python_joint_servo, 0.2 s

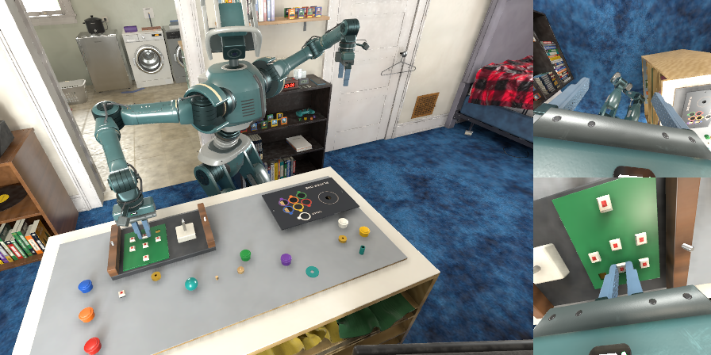R joints 84 137 -100 109 -90 75 10, 87 -611 907, 1 0 -100, -62 -79 0, 14. L joints 129 69 -97 106 113 -114 71, 370 347 1172, 0 0 -100, 50 -86 0, 110. Torso joints 396. Base. Camera 761 -941 1573, -43 69 -58, 85 52 -2
right.servo_j([1.460, 2.385, -1.739, 1.898, -1.569, 1.304, 0.172])
right.gripper.move(0.014)
left.servo_j([2.244, 1.201, -1.685, 1.844, 1.965, -1.989, 1.241])
left.gripper.move(0.110)
torso.move(0.396)
base.move(0.000, 0.000, 0.000)

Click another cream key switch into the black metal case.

right.servo_j([1.466, 2.375, -1.767, 1.886, -1.576, 1.283, 0.170])
right.gripper.move(0.000)
left.servo_j([2.245, 1.195, -1.685, 1.844, 1.967, -1.989, 1.247])
